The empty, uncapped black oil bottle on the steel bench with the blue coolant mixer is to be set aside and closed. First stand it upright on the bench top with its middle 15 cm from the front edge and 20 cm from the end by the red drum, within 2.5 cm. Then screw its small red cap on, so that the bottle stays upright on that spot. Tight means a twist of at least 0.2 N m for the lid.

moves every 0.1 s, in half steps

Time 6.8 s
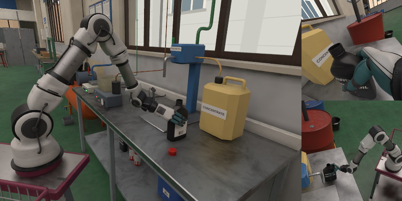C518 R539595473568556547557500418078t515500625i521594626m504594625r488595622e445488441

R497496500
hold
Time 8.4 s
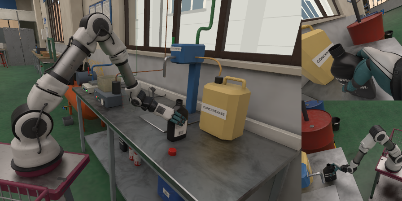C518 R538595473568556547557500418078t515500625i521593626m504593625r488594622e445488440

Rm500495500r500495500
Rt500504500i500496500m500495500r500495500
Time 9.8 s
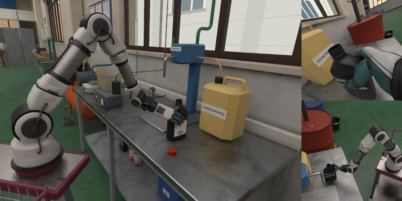C518 R538595473568556547557500418053t515511624i521579625m504579625r488579622e445488440

Rt501524497i500488498m500493499r500496499
Rt501524497i500486498m500491499
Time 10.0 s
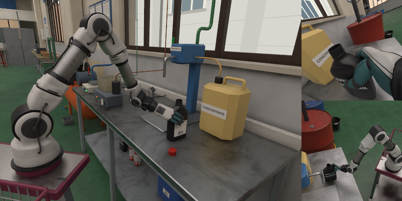C518 R538595473568556547557500418052t515512624i521579625m504579625r488578622e445488440

Rt501524496
hold
Rt501525496
hold
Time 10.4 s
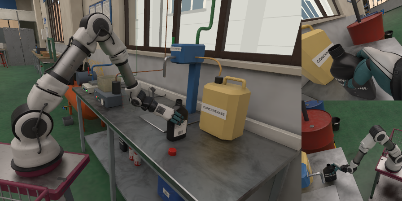C518 R538595473568556547557500418052t515511624i521578625m504578625r487578621e445488440

R499482498
R499462498
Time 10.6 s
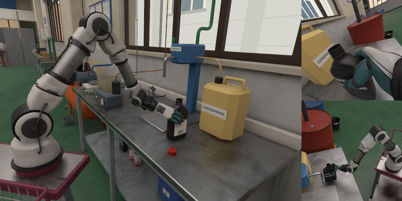C518 R538594473568556547557500418052t515511624i521578625m504578625r487578621e444487440

R502448480500502500500
R508442457500506500500
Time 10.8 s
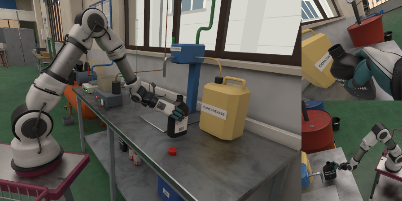C518 R539587470568556546556500417052t515511624i521578625m504578625r487578621e441484438

R517454430500512500500
R521478408500518500500
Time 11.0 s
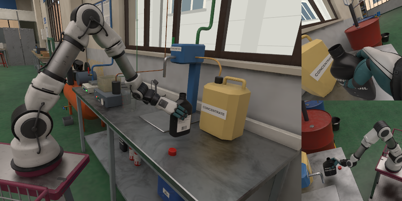C518 R542583462571557543552500414052t515511624i521578625m504578625r487578621e439482434

R525494394500520500500e514498470
R525496397500520500500
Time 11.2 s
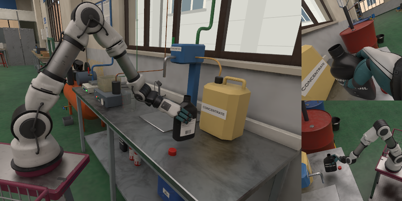C518 R545583450574557537545500411052t515511624i521578625m504578625r487578621e440481431

R527496393500520500500
R523496398500520500500
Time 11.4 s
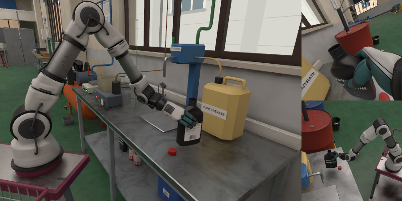C518 R548583439576557532539500408052t515511624i521578625m504578625r487578621e442481428

R524496395500520500500
R525496394500520500500
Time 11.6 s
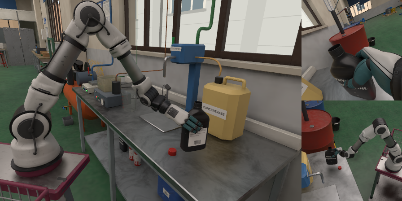C518 R551583428578557526532500405052t515511624i521578625m504578625r487578621e443481426

R521508411500518500500
R515524437499512498500
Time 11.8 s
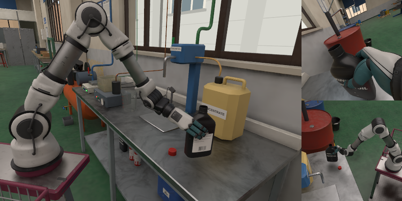C518 R554585419579557522526500403052t515511624i521578625m504578625r487578621e446482424

R507536462499506498500
R501540486
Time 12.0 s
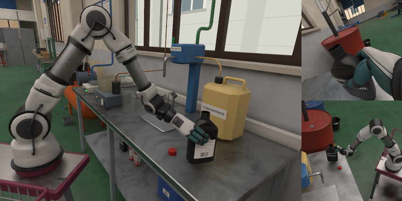C518 R555590416580557520525500403052t515511624i521578625m504578625r487578621e450485424

R497534497e530520501
R496520498
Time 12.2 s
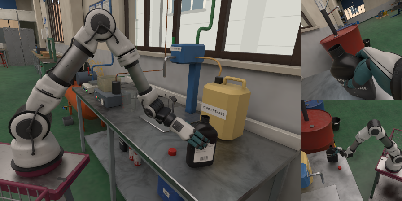C518 R555594416580557520525500403052t515511624i521578625m504578625r487578621e453487425

R496508498
R497500500
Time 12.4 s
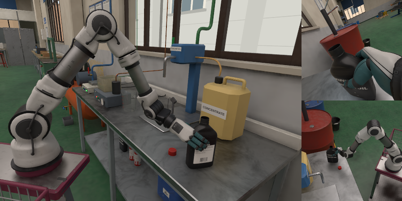C518 R555595416580557520525499403052t516511624i521578625m504578625r487578621e454488424

Rt500525496m501491498
hold
Rt500522497i499488498m500492498
Rt500510499i500495499m500497499r500499500
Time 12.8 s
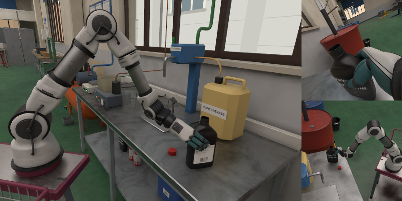C518 R555595416580557520525500403052t515511624i521578625m504578625r487578621e454488425

Rt500499500i500501500m500501500r500501500
Rt500498500i500503500m500503500r500503500
Rt500496500i500504500m500504500r500505500
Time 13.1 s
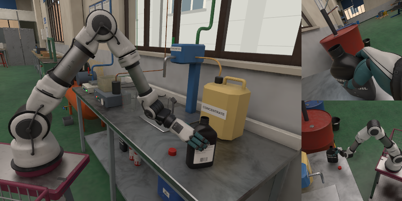C518 R555595416580557520525500403056t515509624i521580625m504580625r487579621e454488425

Rt500490500i500512500m500513500r500512500
Rt500493500m500510500
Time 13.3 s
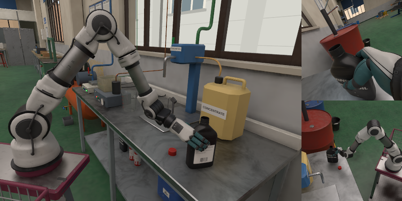C518 R555594416580557520525500403065t515505624i521585625m504585625r487585622e454488425

Ri500506500
Rt500501500
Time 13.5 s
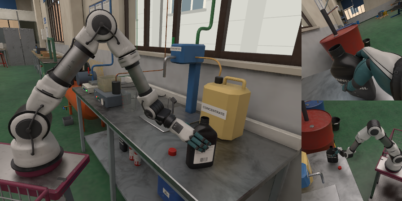C518 R555594416580557520525500403074t515502624i521591625m504591625r487590622e454488425

Rt500501500r500501500
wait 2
R482500494t500493500i500507500m500507500r500507500
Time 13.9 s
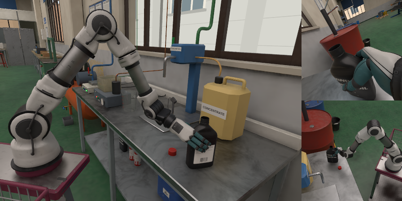C518 R554595416580557520525500403074t515502624i521592625m504592625r487592622e454488425

R461504489
R439506484
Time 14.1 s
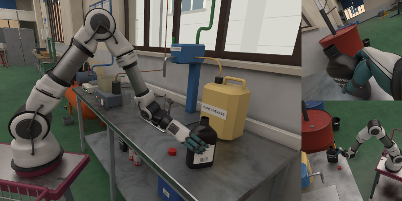C518 R549596414580557520525500403086t515496624i521598625m504597625r487598622e453487424

R421508481
R405512481497496503500
